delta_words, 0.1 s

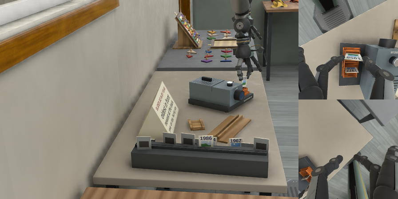R 486 511 2256, 0 100 0, 83 0 56, 27, tips 0 -23 145, 23 99 132, 0 21 147, -23 103 129. L 418 587 1889, 6 98 -19, -66 -10 -75, 44, tips 0 46 145, 23 -103 128, 0 -16 146, -23 -103 128. Base. Camera 702, -2 34 94, 100 6 0

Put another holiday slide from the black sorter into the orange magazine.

R right 0 tipaway 0 open 1t500500500i500503498m500500500r500500500 L left 1 down 1 near 1 close 15t500494500i500499500m500507498r500500500 B500500500
